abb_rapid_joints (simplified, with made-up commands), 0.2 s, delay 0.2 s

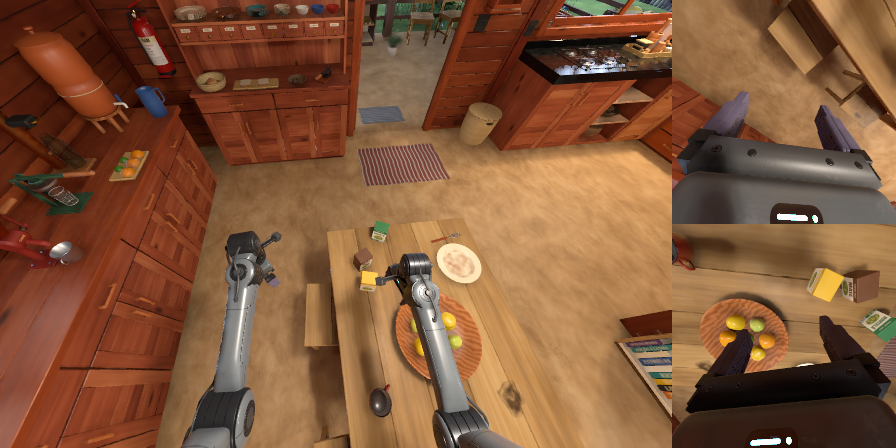R joints -1 -1 6 101 3 -99 71, 429 -276 337, 2 2 -100, 98 20 2, 94. L joints 23 -5 -8 80 8 -101 119, 560 156 395, 3 -5 -100, -89 -45 0, 94. Torso joints 771. Base. Camera 229 -14 1132, 54 -11 -83, -21 -98 0
T_ROB_R: MoveAbsJ [-0.7,-1.1,5.5,100.8,2.6,-99.2,70.6], v10, fine, tool0;
T_ROB_R: g_MoveTo 94.0;
T_ROB_L: MoveAbsJ [22.8,-4.8,-8.1,79.5,7.8,-100.8,118.6], v10, fine, tool0;
T_ROB_L: g_MoveTo 94.0;
Set_torso [771.1];
Set_base [0.0,0.0,0.0];

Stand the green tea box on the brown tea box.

T_ROB_R: MoveAbsJ [-0.5,-1.2,5.7,100.7,2.5,-99.2,70.5], v200, fine, tool0;
T_ROB_L: MoveAbsJ [23.0,-4.8,-8.2,79.3,7.9,-100.7,118.7], v200, fine, tool0;
Set_base [46.8,-7.8,1.1];
